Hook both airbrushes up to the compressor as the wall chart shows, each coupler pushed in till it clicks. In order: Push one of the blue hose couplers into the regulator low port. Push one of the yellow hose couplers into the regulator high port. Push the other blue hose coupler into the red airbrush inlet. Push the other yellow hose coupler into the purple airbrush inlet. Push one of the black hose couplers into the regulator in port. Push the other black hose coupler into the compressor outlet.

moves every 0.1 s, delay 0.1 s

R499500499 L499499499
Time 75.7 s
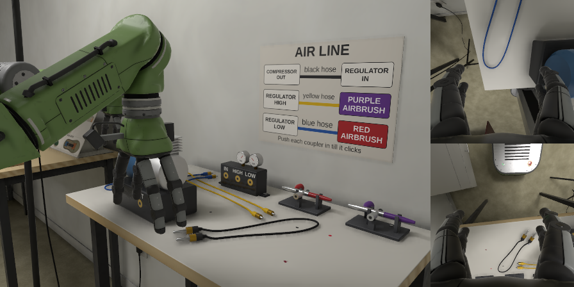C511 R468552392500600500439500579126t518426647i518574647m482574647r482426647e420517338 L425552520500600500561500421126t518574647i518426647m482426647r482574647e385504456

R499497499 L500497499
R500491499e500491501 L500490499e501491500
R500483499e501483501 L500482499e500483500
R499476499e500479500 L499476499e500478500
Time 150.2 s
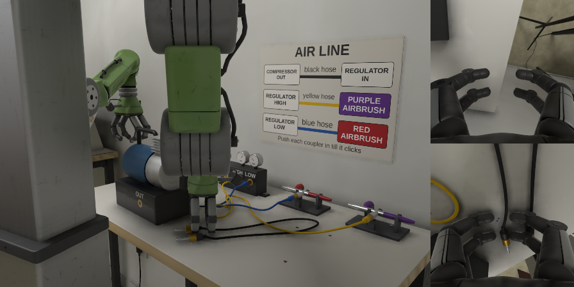C511 R489588447498600493508494401022t518481630i518519630m482519630r482481630e490522375 L427555546500600500419500559040t519528630i518472631m482472631r482528631e411513474

R500501501
R500500500502500500500
hold
hold
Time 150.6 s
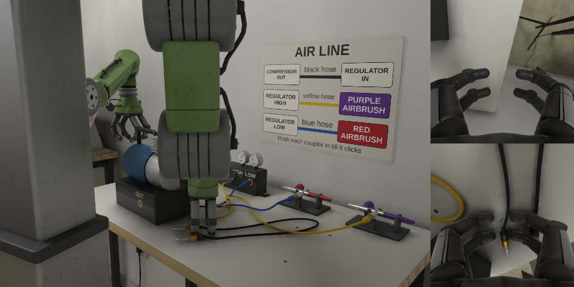C511 R489589448497600500508500400022t518481630i518519630m482519630r482481630e490522372 L427555547500600500419500559040t519528630i518472631m482472631r482528631e411513474

Rt500503500i500498500m500497500r500502500
Rt500505500i500495500m500495500r500505500
hold
Rt500503500i500495500m500495500r500505500
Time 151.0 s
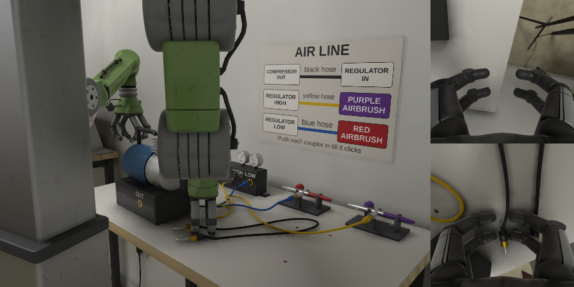C511 R489589448497600500508500400015t518485630i518516630m482516630r482484630e490522371 L427555547500600500419500559040t519528630i518472631m482472631r482528631e411513474

Rt500503500i500495500m500495500r500505500
Ri500495500m500501500r500499500
Rt500503500i500495500m500501499
Rt500503500i500495500m500501499r500499499
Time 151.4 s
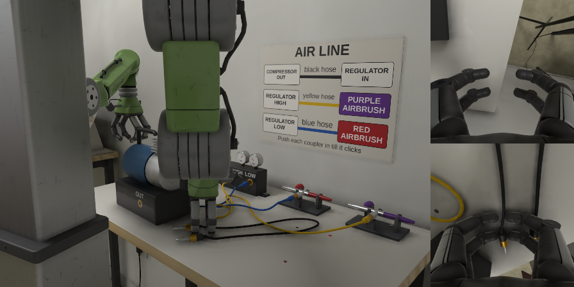C511 R489589448497600500508500400007t518488630i518511631m482515631r482485631e490522371 L427555547500600500419500559040t519528630i518472631m482472631r482528631e411513474

Rt500504500i500495500
Ri500495500
Rt500504500i500495500
Ri500494500
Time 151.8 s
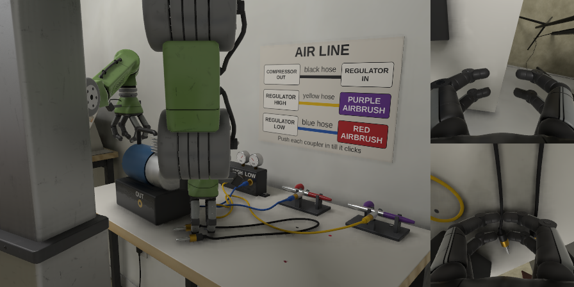C511 R489589448497600500508500400001t518491631i518508631m482516630r482484630e490522371 L427555547500600500419500559040t519528630i518472631m482472631r482528631e411513474

Rt500500499i500499499
Rt500506495i500488492m500489495r500511495
Rt500513490i500479484m500479488r500520488
Rt500518486i500473478m500474482r500526482
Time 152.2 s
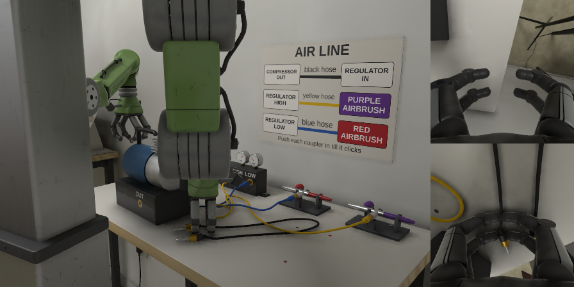C511 R489589448497600500508500400000t518491630i518506630m482513629r482486629e490522371 L427555547500600500419500559040t519528630i518472631m482472631r482528631e411513474

R500499499
R499495499
R499489499
R500483499
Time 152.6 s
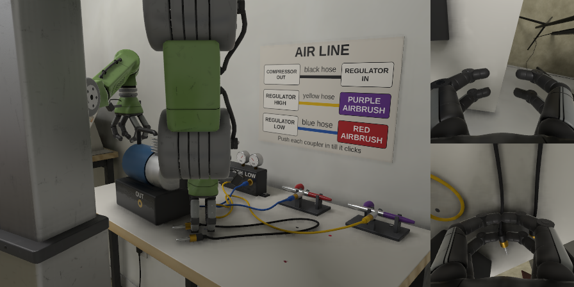C511 R489586448497600500508500400000t518492630i518506630m482512629r482487629e490521371 L427555547500600500419500559040t519528630i518472631m482472631r482528631e411513474

R500480499
R500481499t501517488
R500485499
R500492499
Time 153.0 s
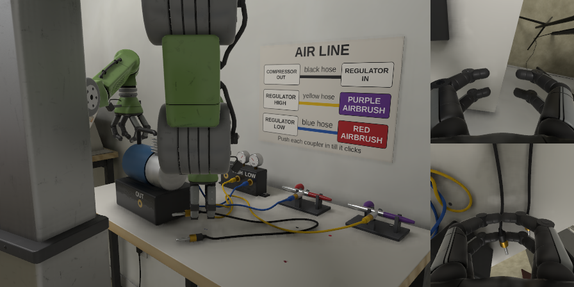C511 R489579448497600500508500400000t518493630i518506630m482512629r482487629e490520371 L427555547500600500419500559040t519528630i518472631m482472631r482528631e411513474

R500497500t500517487
hold
hold
R503497501500504500500
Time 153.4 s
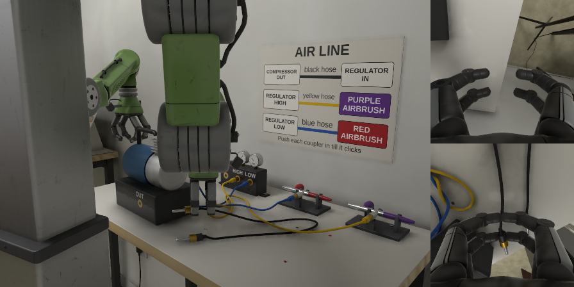C511 R489578448497600500508500400000t518493630i518506630m482512629r482487629e490519371 L427555547500600500419500559040t519528630i518472631m482472631r482528631e411513474

R508495504500510500500
R514492509500516500500
R519489512500521500500
R522486516500526500500
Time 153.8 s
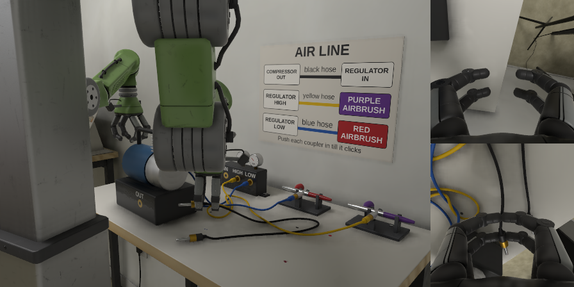C511 R494575451497600500490500401000t518493630i518506630m482512629r482487629e488520374 L427555547500600500419500559040t519528630i518472631m482472631r482528631e411513474

R524485519500530500500
R524486522500531500500
R522487523500531500500
R520488524501531500500
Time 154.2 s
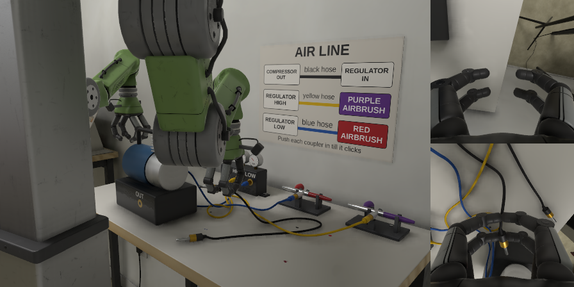C511 R505569462497600502442500418000t518493630i518506630m482512629r482487629e488521387 L427555547500600500419500559040t519528630i518472631m482472631r482528631e411513474

R517490526501531500500
R512492528501530500500
R509494530501530500500
R504495531501531500500
